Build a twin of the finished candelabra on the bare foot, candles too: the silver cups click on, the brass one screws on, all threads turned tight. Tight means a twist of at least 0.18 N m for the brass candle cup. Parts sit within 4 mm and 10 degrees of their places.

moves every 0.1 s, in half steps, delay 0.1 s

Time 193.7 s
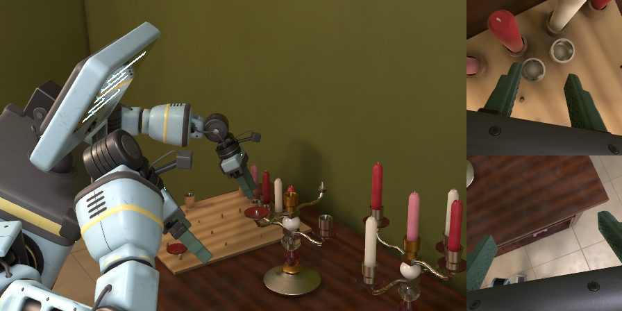C521 R477640520553582521536500407110e457638446 L503707713544590493486499401047e402647709

hold
hold
hold
L504510501
L507522504
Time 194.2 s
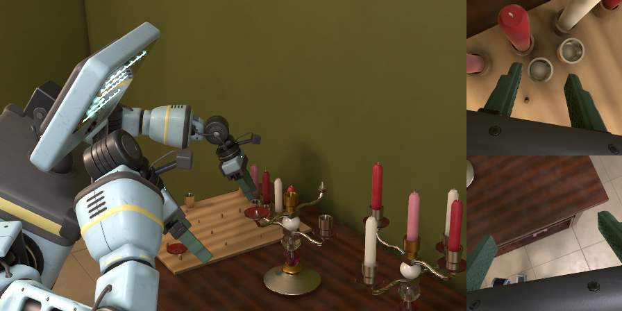C521 R477640520553582521536500407110e457638446 L503709715544590495488500401047e403647709

L507536504
L505542504
L502536501
L500524500
L500510500
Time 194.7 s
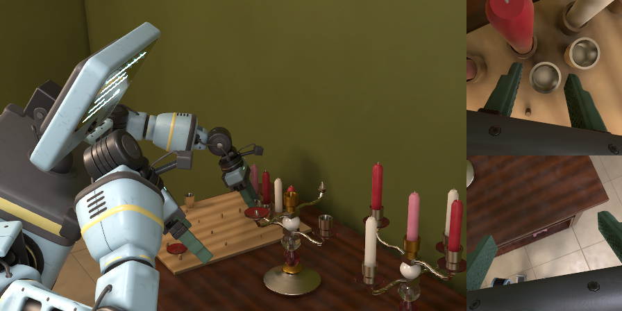C521 R477640520553582521536500407110e457638446 L504718716543590495488500401047e405648709

hold
L500500500
L500500500500500500472
hold
hold
